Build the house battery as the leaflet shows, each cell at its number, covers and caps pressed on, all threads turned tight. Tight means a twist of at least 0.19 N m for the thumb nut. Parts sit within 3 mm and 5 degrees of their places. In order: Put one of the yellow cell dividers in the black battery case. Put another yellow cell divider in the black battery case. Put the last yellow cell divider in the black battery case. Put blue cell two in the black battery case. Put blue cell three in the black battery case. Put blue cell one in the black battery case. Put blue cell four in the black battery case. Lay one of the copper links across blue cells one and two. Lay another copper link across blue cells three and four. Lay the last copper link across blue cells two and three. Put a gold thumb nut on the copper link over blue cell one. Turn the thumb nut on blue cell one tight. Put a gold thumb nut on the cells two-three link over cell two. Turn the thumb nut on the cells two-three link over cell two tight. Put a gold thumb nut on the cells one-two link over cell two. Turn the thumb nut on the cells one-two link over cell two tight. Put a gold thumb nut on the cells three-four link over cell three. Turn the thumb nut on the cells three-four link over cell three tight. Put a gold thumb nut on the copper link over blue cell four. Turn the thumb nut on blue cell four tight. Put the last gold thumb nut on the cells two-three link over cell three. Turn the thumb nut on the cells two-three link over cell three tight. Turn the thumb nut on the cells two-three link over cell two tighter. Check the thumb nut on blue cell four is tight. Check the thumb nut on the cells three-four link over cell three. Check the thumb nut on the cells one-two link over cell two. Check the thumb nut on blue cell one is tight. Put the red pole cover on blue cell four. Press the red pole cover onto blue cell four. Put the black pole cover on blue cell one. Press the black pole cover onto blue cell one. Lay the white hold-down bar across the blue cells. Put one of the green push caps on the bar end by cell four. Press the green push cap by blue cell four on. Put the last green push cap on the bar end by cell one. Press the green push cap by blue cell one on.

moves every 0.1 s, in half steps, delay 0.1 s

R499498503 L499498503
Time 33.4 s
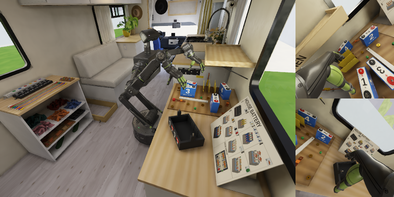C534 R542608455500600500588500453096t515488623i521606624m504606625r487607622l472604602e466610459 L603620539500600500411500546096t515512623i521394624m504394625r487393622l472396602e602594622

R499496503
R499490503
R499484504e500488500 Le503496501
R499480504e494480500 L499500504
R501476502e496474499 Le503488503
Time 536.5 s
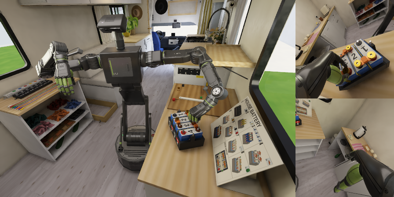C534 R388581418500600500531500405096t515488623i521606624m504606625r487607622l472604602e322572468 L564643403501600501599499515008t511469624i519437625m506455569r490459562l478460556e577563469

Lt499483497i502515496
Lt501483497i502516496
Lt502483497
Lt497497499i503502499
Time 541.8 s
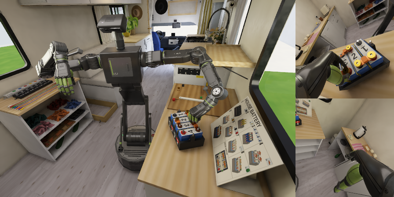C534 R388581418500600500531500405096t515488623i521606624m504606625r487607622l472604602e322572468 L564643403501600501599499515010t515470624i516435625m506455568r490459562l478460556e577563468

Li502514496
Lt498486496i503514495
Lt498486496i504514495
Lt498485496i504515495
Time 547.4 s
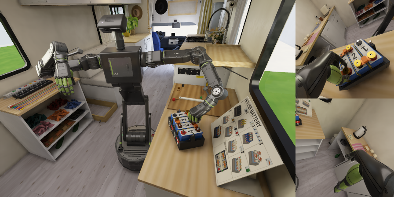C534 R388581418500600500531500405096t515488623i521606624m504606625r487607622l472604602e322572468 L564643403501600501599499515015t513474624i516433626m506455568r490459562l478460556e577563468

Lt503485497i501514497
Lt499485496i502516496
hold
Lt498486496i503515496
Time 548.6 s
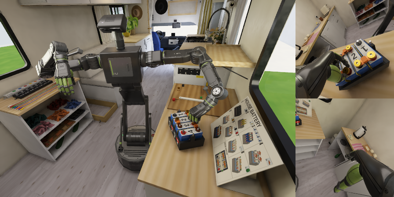C534 R388581418500600500531500405096t515488623i521606624m504606625r487607622l472604602e322572468 L564643403501600501599499515002t502465624i528441626m506455569r490459562l478460556e577563468

Lt496501500i504498500
Lt498502499i502497499
Lt503505500i496494500
Lt509507500i490493500
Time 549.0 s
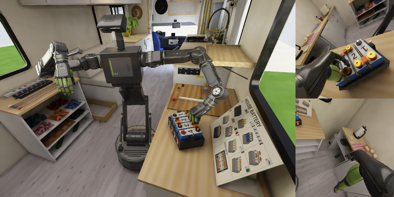C534 R388581417500600500531500405096t515488623i521606624m504606625r487607622l472604602e322572468 L564643403501600501599499515006t501468624i529438625m506455569r490459562l478460556e577563468

Lt513507500i487494500
Lt511503499i490498499
Lt507496499i495505499
Lt503488498i499512498
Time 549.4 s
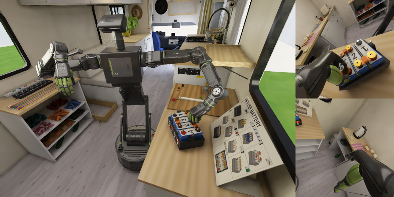C534 R388581418500600500531500405096t515488623i521606624m504606625r487607622l472604602e322572468 L564643403501600501599499515013t514472624i516433625m506455568r490459562l478460556e577563468

Lt502485497i501516497
L499498503t498486497
Li503515496
hold
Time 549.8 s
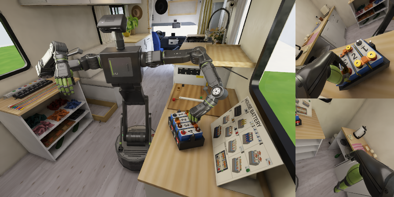C534 R388581418500600500531500405096t515488623i521606624m504606625r487607622l472604602e322572468 L564643403501600501599499515009t513470624i516436626m506455568r490459562l478460556e577563468

Lt498485496i504515495
Lt499484496i504515495
Lt499483497i504515496
Li502515496
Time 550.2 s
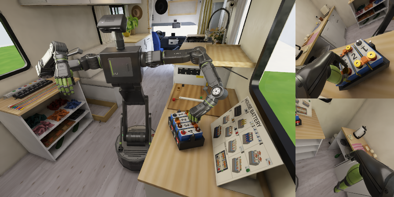C534 R388581418500600500531500405096t515488623i521606624m504606625r487607622l472604602e322572468 L564643403501600501599499515006t507468624i522438626m506455569r490459562l478460556e577563468

Lt502483497i501515495
Li499515495
Lt497499500i503502500
Lt496502500i504498500
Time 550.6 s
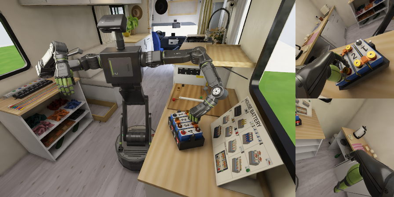C534 R388581417500600500531500405096t515488623i521606624m504606625r487607622l472604602e322572468 L564643403501600501599499515000t502464624i527442625m506455569r490459562l478460556e577563468

Lt496503500i503497500
Lt500505500i499495500
Lt507507500i493493500
Lt513507500i488493500
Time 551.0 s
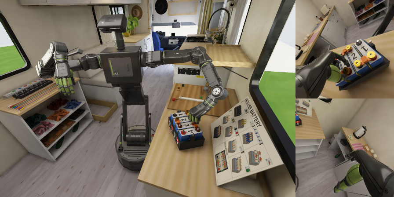C534 R388581417500600500531500405096t515488623i521606624m504606625r487607622l472604602e322572468 L564643403501600501599499515009t502469624i527436625m506455569r490459562l478460556e577563468

Lt513505500i488495500
Lt508498499i492502499
Lt504490498i498510498
Lt502485497i501515497
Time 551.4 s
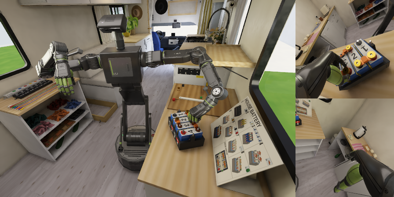C534 R388581418500600500531500405096t515488623i521606624m504606625r487607622l472604602e322572468 L564643403501600501599499515012t514472624i516434625m506455568r490459562l478460556e577563468

Lt499486497i502515497
Lt498487497
Li503514496
Lt498486496i504514495
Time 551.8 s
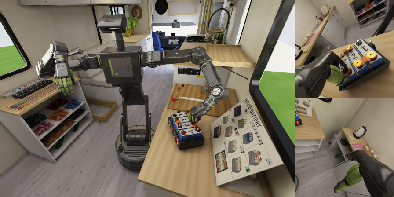C534 R388581418500600500531500405096t515488623i521606624m504606625r487607622l472604602e322572468 L564643403501600501599499515008t513469624i516437626m506455568r490459562l478460556e577563468

Lt498485496i504515495
Lt498484497i503515496
Lt500483497i503515496
Lt501483497i502515496
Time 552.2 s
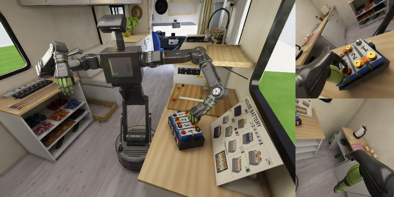C534 R388581418500600500531500405096t515488623i521606624m504606625r487607622l472604602e322572468 L564643403501600501599499515006t507468624i522438626m506455569r490459562l478460556e577563468

Li500515495
Lt497497500i502502500
Lt496500500i503499500
Lt496502500i504498500
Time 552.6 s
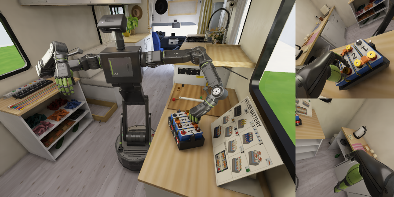C534 R388581417500600500531500405096t515488623i521606624m504606625r487607622l472604602e322572468 L564643403501600501599499515002t501465624i528441626m506455569r490459562l478460556e577563468

Lt499503500i501496500
Lt504506500i495494500
Lt510507500i489493500
Lt513506500i487494500
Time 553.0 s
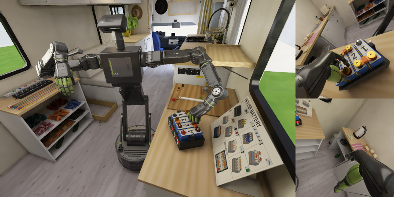C534 R388581417500600500531500405096t515488623i521606624m504606625r487607622l472604602e322572468 L564643403501600501599499515010t504471624i524435626m506455569r490459562l478460556e577563468

Lt511502499i491499499
Lt506494498i496507498
Lt503487497i500514497
Lt501485497i501515497
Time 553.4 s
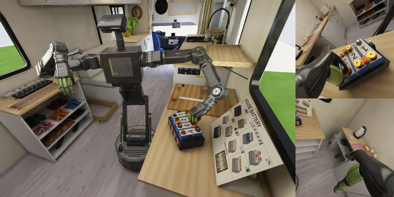C534 R388581418500600500531500405096t515488623i521606624m504606625r487607622l472604602e322572468 L564643403501600501599499515010t515470623i516436625m506455568r490459562l478460556e577563468

Lt498487497i502514497
Lt498487497i503514496
Lt498486497i504514496
Lt498485497i504515496
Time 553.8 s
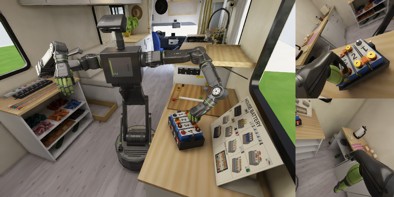C534 R388581418500600500531500405096t515488623i521606624m504606625r487607622l472604602e322572468 L564643403501600501599499515009t513469624i516437625m506455568r490459562l478460556e577563468

Lt498484497i504515496
Lt498483496i503515495
Li502516495
Lt502483497
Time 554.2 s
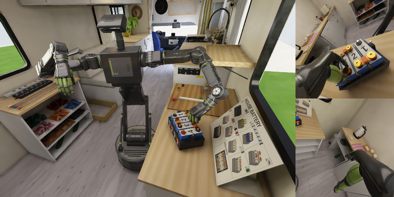C534 R388581418500600500531500405096t515488623i521606624m504606625r487607622l472604602e322572468 L564643403501600501599499515004t505467624i524439626m506455569r490459562l478460556e577563468

Li498515495
Lt497499500i503501500
Lt496501500i505498500
Lt497502500i503497500
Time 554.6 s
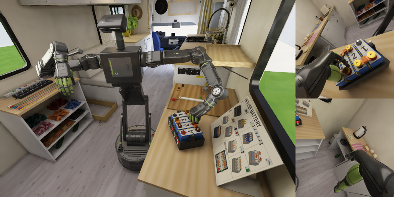C534 R388581418500600500531500405096t515488623i521606624m504606625r487607622l472604602e322572468 L564643403501600501599499515003t501466624i529441625m506455569r490459562l478460556e577563468

Lt502505500i498494500
Lt508507500i491493500
Lt513507500i487493500
Lt512503500i489497500
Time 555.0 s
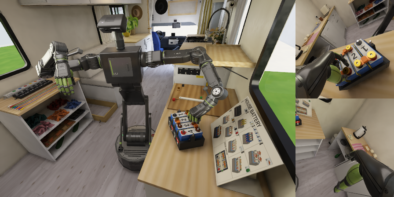C534 R388581417500600500531500405096t515488623i521606624m504606625r487607622l472604602e322572468 L564643403501600501599499515011t505471624i524435625m506455569r490459562l478460556e577563468

Lt508497499i494504499
Lt504489498i499511498
Lt502485497i501515497
Lt498486497i501515497
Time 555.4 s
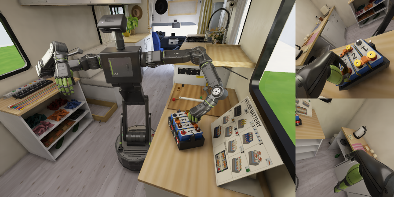C534 R388581418500600500531500405096t515488623i521606624m504606625r487607622l472604602e322572468 L564643403501600501599499515010t515470624i516436625m506455568r490459562l478460556e577563468

Li502514496
Lt498486496i503514496
Lt498485496i504515495
Li504515495
